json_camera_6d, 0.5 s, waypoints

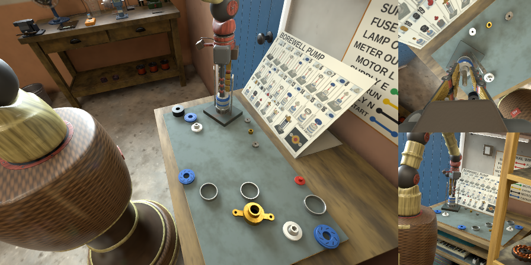R 93 -166 735, 8 69 72, -28 71 -65, 27. Base. Camera 555, -8 -69 -72
{"arm": {"position": [0.093, -0.166, 0.735], "rotation": [0.956, 0.152, -0.252, -0.283, 0.708, -0.648], "gripper": 0.027}, "base": [0.000, 0.000, 0.000]}

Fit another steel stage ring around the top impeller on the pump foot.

{"arm": {"position": [0.082, -0.222, 0.658], "rotation": [0.956, 0.151, -0.252, -0.283, 0.708, -0.647], "gripper": 0.067}, "base": [0.000, 0.000, 0.000]}
